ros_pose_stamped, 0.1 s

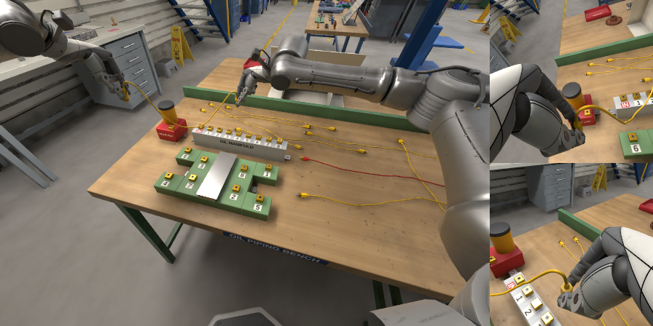R 757 -84 207, -5 51 -86, 99 11 0, 2, tips 16 38 135, 17 63 136, 7 49 67, -11 47 60. L 685 242 295, -6 -28 -96, -99 13 2, 2, tips 16 -37 135, 20 -62 137, 7 -49 68, -11 -47 60. Base. Head -9 46. Camera 136 -12 539, 69 -11 -72, -15 -99 0
right_pose: {position: {x: 0.7572, y: -0.0845, z: 0.2069}, orientation: {x: -0.644, y: -0.717, z: -0.178, w: 0.197}}
right_gripper: {position: 0.0022}
right_thumb: {thumb_x: 0.0163, thumb_y: 0.0376, thumb_z: 0.1350}
right_index: {index_x: 0.0169, index_y: 0.0627, index_z: 0.1360}
right_middle: {middle_x: 0.0073, middle_y: 0.0492, middle_z: 0.0675}
right_ring: {ring_x: -0.0108, ring_y: 0.0467, ring_z: 0.0604}
left_pose: {position: {x: 0.6854, y: 0.2424, z: 0.2951}, orientation: {x: 0.652, y: -0.744, z: 0.088, w: 0.115}}
left_gripper: {position: 0.0021}
left_thumb: {thumb_x: 0.0163, thumb_y: -0.0375, thumb_z: 0.1349}
left_index: {index_x: 0.0195, index_y: -0.0623, index_z: 0.1369}
left_middle: {middle_x: 0.0071, middle_y: -0.0493, middle_z: 0.0677}
left_ring: {ring_x: -0.0108, ring_y: -0.0471, ring_z: 0.0604}
base: {forward: 0.0000, left: 0.0000, turn_left: 0.000}
head: {pan: -0.151, tilt: 0.801}

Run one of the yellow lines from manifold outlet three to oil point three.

right_pose: {position: {x: 0.7584, y: -0.0821, z: 0.1738}, orientation: {x: -0.622, y: -0.737, z: -0.171, w: 0.202}}
right_gripper: {position: 0.0000}
right_thumb: {thumb_x: 0.0173, thumb_y: 0.0576, thumb_z: 0.1280}
right_index: {index_x: 0.0209, index_y: 0.0435, index_z: 0.1289}
right_middle: {middle_x: 0.0073, middle_y: 0.0492, middle_z: 0.0676}
right_ring: {ring_x: -0.0107, ring_y: 0.0459, ring_z: 0.0602}
left_pose: {position: {x: 0.6847, y: 0.2469, z: 0.2959}, orientation: {x: 0.638, y: -0.738, z: 0.141, w: 0.166}}
left_gripper: {position: 0.0000}
left_thumb: {thumb_x: 0.0263, thumb_y: -0.0605, thumb_z: 0.1268}
left_index: {index_x: 0.0215, index_y: -0.0393, index_z: 0.1279}
left_middle: {middle_x: 0.0072, middle_y: -0.0493, middle_z: 0.0678}
left_ring: {ring_x: -0.0107, ring_y: -0.0464, ring_z: 0.0599}
base: {forward: 0.0000, left: 0.0001, turn_left: 0.000}
